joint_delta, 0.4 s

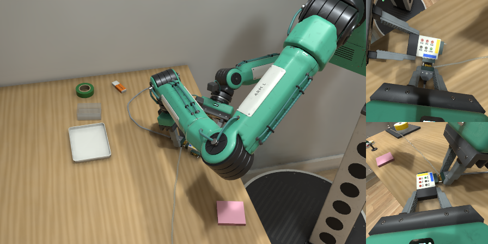R joints 16 -8 -64 81 45 -51 136, 328 325 19, -10 81 -58, 99 12 0, 49. L joints 11 57 -35 108 63 -94 41, 383 381 22, -28 -4 -96, -12 99 0, 32. Torso joints 745. Camera -170 1306 1093, 37 -63 -68, -83 -55 6

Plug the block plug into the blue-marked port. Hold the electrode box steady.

R497499502501486503508490 L493504500508501500506469
